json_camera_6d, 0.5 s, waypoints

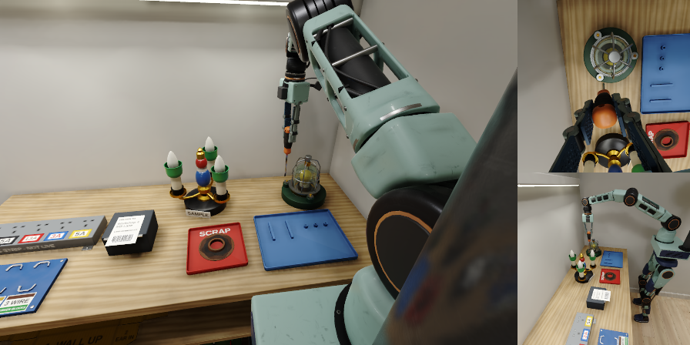R 109 -136 860, -2 86 51, 37 49 -79, 31. Base. Camera 580, 2 -86 -51
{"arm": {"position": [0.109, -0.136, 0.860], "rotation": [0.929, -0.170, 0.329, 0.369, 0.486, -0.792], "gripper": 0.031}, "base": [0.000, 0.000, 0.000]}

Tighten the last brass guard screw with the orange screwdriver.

{"arm": {"position": [0.110, -0.120, 0.832], "rotation": [0.366, -0.470, 0.804, 0.931, 0.202, -0.305], "gripper": 0.000}, "base": [0.000, 0.000, 0.000]}
